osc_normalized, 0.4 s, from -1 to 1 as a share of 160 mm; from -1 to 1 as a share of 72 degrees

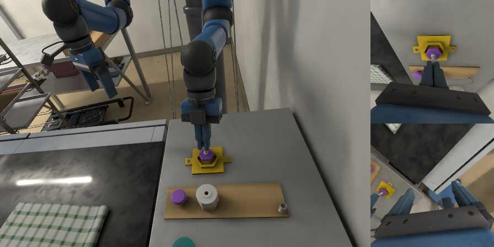R 520 61 201, 6 5 -100, -4 -100 -6, 94. L 479 383 80, 31 12 -94, -36 93 0, 7. Base. Camera 754 632 510, -50 -54 -68, -59 78 -19

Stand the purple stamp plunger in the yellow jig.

[0.000, 0.000, 0.000, 0.000, 0.000, 0.000, -1.00, 0.010, 0.006, -0.072, 0.000, 0.000, 0.000, 0.99, 0.000, 0.000, 0.000]
